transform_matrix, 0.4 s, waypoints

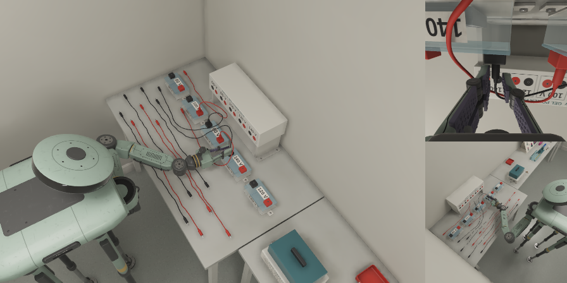R 771 68 97, 99 -12 0, 12 99 -2, 19. Base. Camera 181 -794 1669, 29 49 -82, 86 -51 0
matrix: 0.002 0.123 0.992 0.771 -0.022 0.992 -0.123 0.068 -1.000 -0.022 0.005 0.097; gripper: 0.019
base: 0.000 0.000 0.000

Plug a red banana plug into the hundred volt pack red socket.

matrix: -0.140 -0.039 0.989 0.740 -0.038 0.999 0.034 0.078 -0.989 -0.033 -0.141 0.141
